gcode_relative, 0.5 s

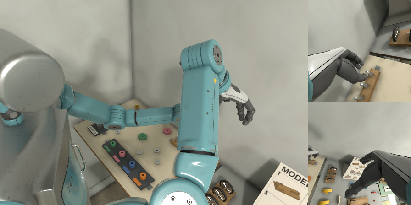R 553 -30 1295, 0 0 -100, 100 0 0, 96, tips 15 -12 123, 21 106 124, 4 106 125. L 643 230 905, -1 0 -100, -100 3 1, 26, tips 15 -26 125, 24 -68 125, 6 -67 125. Base. Camera 261 -415 1670, 19 79 -59, 98 -22 3

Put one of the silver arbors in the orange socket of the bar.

T2 G91 G1 X2.7 Y-1.2 Z-11.6 A0.0 B0.0 C0.0 S25.9
